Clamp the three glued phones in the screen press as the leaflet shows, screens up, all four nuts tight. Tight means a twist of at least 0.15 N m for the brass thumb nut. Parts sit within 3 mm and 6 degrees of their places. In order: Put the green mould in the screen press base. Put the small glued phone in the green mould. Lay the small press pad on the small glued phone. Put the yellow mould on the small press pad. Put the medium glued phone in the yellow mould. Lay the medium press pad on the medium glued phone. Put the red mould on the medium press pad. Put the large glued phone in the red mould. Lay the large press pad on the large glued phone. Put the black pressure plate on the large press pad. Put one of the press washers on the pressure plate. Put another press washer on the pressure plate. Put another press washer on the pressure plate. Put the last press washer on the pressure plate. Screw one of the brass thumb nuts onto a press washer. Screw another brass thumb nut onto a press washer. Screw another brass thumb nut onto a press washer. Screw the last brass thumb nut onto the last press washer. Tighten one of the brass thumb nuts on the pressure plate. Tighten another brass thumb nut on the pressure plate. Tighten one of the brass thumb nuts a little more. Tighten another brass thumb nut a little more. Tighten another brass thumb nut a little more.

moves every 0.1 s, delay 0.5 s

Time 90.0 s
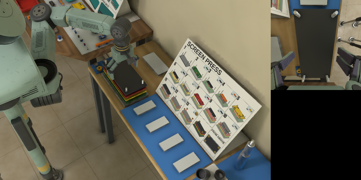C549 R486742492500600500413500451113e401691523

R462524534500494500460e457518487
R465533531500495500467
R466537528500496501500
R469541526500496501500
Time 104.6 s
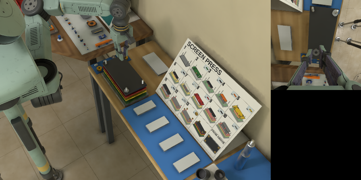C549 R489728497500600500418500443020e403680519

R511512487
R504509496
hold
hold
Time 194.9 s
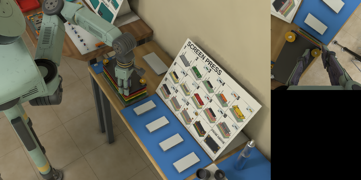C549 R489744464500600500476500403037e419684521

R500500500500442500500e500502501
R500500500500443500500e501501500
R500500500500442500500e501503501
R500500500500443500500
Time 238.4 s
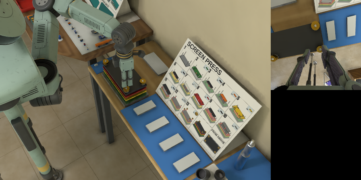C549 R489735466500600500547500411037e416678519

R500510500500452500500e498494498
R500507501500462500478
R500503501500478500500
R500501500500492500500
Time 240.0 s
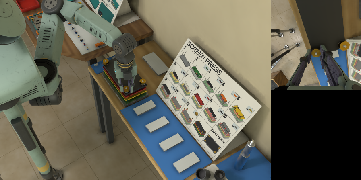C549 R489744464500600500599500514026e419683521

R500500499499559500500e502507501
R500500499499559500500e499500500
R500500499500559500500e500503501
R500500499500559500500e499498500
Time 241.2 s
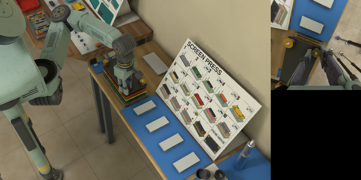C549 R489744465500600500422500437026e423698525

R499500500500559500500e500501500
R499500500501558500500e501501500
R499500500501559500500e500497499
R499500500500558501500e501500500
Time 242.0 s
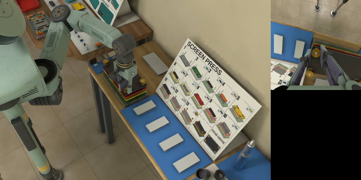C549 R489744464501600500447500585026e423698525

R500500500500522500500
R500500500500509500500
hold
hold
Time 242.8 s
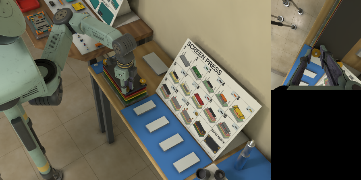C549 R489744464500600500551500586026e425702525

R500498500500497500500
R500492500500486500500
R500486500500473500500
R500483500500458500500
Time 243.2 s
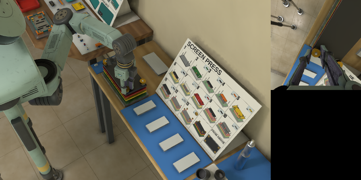C549 R489744464500600500551500586034e425702525

R500484500500447500500e490466493
R501487500500443500500e488464492
R502491501500443500500e488465490
R504494502500443500500e491472491
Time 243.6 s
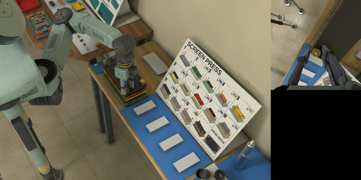C549 R489742464500600500539500592037e424699525

R506497504500443500500e497488496
R508499505500443499500e504503501
R510500506500443499500e505503501
R511500507500442500500e506502501
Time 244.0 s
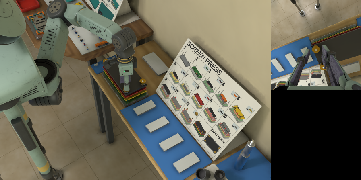C549 R489737464500600500475500597037e421688522

R512499508500442500500e507501500
R513500508500443500500e506500500
R514500508500443500500e506498499
R514500508500442499500e507498498
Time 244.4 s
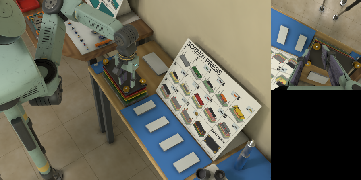C549 R492735466500600500408500538037e421682520

R513500508500443499500e508503500
R513500507500443500500e507499499
R512500507500442500500e508501499
R511500506501443500500e506497498
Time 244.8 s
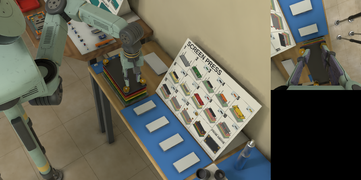C549 R497735469499600500410499457037e424681520

R510500506500442500500e506502500
R508501504500442500500e504498499
R506502503500442500500e504503501
R503505502501442500500e501500500
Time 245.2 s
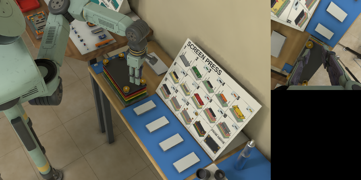C549 R503735472500600500471499404037e427681519

R501508501500442500500e502505501
R500512500500443500500e499503501
R500514500500444500500e499502501
R500514500501443500500e500504502
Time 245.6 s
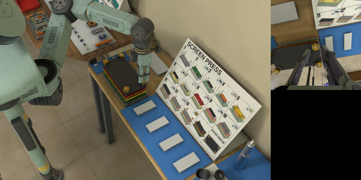C549 R507735474500600499551500414037e429681519

R500512500500445500500e500500500
R500509500500456500500e498494498
R500505501500470500478
R500502500500484500500
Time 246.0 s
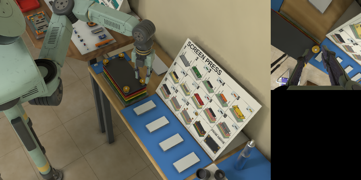C549 R507739474500600500598500480037e429682519

hold
hold
hold
hold
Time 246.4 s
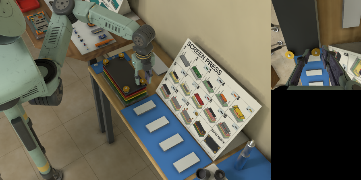C549 R507743474500600500590500543037e429682519

hold
hold
R500500500500523500500
R500500500500547500500
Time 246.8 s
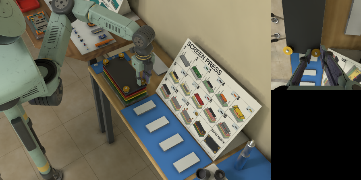C549 R507744474500600500583500556026e429681519

R500500500500558500500
R500500500500557500500e504523507
R500500500500558500500
R501500500500557500500
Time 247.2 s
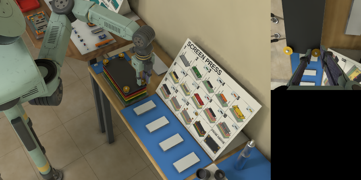C549 R507744474500600500584500554025e429682519

R501500500500557500500
R501500500500558500500
R500500500500557500500
R500500500500557500500e499502501
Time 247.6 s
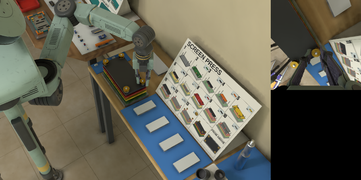C549 R507744475500600500597500474025e431691522

R500500499500559500500
R500500499500558500500e501505501
R500500499500558500500e501498499
R500500499500557500500
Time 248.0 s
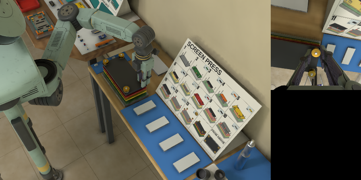C549 R507744475500600500547500412025e432697523

R500500499500558500500e498497500
R500500499500558500500e499495499
R500500499500558501500
R499500499500557501500e501501500
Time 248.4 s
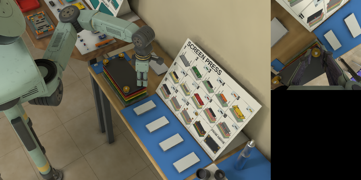C549 R507744475500600500465500406025e432698523

R499500499500557500500e500497499
R499500499500558500500
R499500499500558501500e501500500
R499500500500558501500e501497499
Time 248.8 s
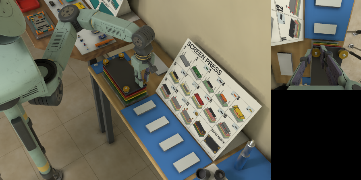C549 R508744475500600500407500463025e432698523

R499500500500558501500
R499500500500559500500e499496499
R499500500500557500500
R499500500500555500500e502505500
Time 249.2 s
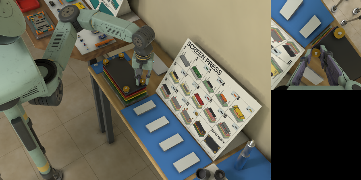C549 R508744475500600500410500544025e433698523

R499500500500546501500
R500500500500534500500
R500500500500518500500
hold
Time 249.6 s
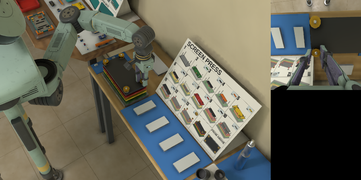C549 R508744474501600500473500596025e432697523

R500500500500501500500
hold
R500500500500500500515
R500500500500500500511
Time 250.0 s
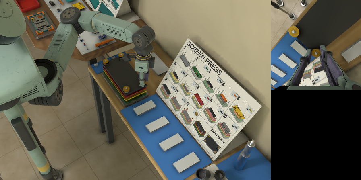C549 R507744474500600500531500595025e433701523

hold
hold
R500499500500498500500
R500494500500488500500
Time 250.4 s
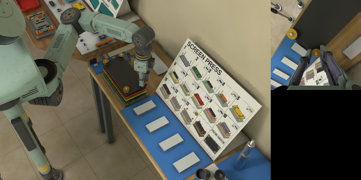C549 R507744474500600500534500594026e433701523

R500488500500475500500
R500483501500459500500
R499483501500448500500
R498485501500441500500
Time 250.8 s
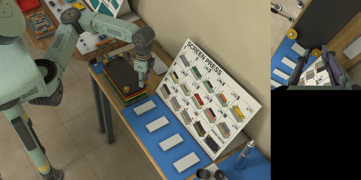C549 R507744474500600500533500595037e433701523

R497490502500440500500e489472494
R493494506500439500500e483473494
R487497510500441500500e477477495
R481499513499441500500e474492500
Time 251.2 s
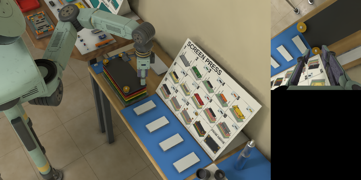C549 R507738475500600500480500598037e432693522

R478499516499440500500e470497501
R474500519500440500500e466500501
R471500521500440500500e463501500
R469500522500440500500e459496496
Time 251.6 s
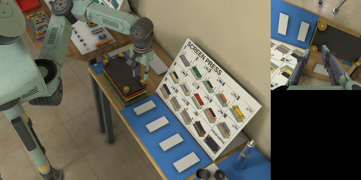C549 R505735477500600501412500548037e425682520

R468500524500440500500e459502496
R468500524500440501500e461500493
R469501523499441501500e461497490
R469500522500440500500e462501490
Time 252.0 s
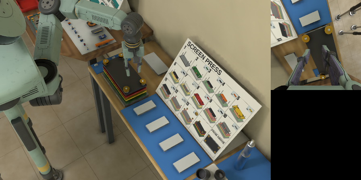C549 R496735484500600500403500474037e415682521

R470500521500440500500e464499488
R473500520500440501500e469503490
R475500518500440501500e473497487
R481500514500441500500e479500490
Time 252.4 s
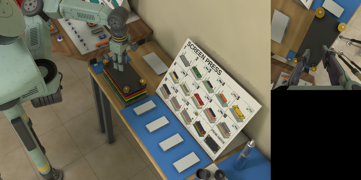C549 R483735494500600500458500409037e398682519

R485501511500440500500e484497491
R491505507500442501500e492502497
R495508504500440501500e496498497
R499511501500440500500e499503500
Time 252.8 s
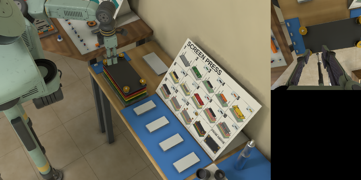C549 R469735504500600500551499414037e380682514

R500513500500441500500e499503501
R500514499500441500500e500507503
R500512500500443500500e499496498
R500509500500453500500e500489495
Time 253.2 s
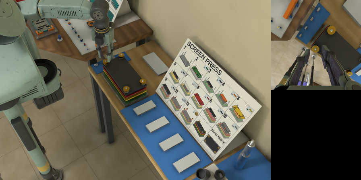C549 R465737507500600500599500484037e375682511

R500506500500465500478
R500503499500480500500
hold
hold
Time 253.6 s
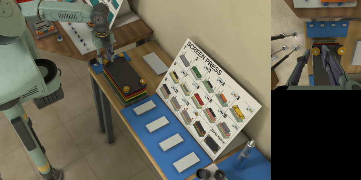C549 R465743507500600500577500564037e375683512

hold
hold
hold
hold
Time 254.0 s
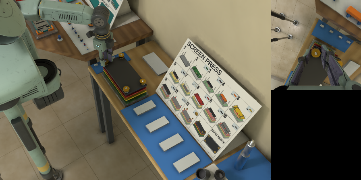C549 R465744507500600500552500586027e375679510

R501500500500523500500
R501500500500547500500
R501500500500557500500
R500500500500558500500e501528511
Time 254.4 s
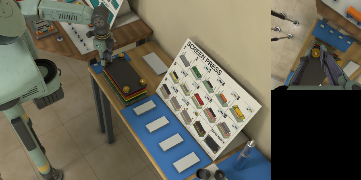C549 R465744507500600500552500585026e375679510

R500500500500559500500
R501500500499559500500
R501500500499559500500
R501500500500558500500
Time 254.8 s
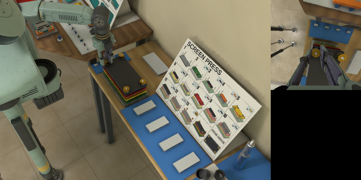C549 R465744507500600500582500557026e375682512

R500500499500557500500e500507502
R500500499500558500500e500504501
R500500499500558500500e500497499
R500500499500559500500e500500500
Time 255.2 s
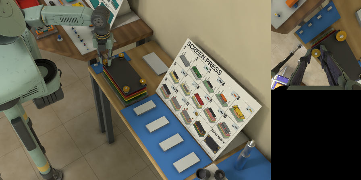C549 R465744507500600500594500466026e376695516

R500500499500558500500e499498499
R500500499500558500500e500498499
R500500499500558500500e502503501
R500500499500558500500e500500500
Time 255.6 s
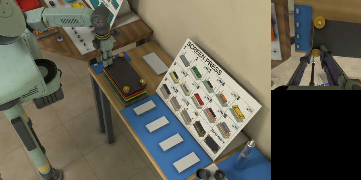C549 R465744507500600500538500408026e376698517

R500500499500559500500e502503501
R500500499500559501500e500497500
R500500500500557500500e500500500
R499500500500558500500e500498499
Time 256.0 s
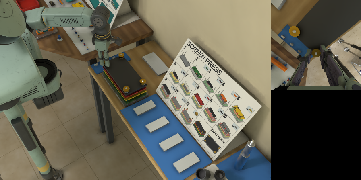C549 R465744507500600500467500405026e376697517

R499500500500558500500e499499499
R499500500500558500500e501501500
R500500500500559500500e501499500
R500500500500558500500e501502501
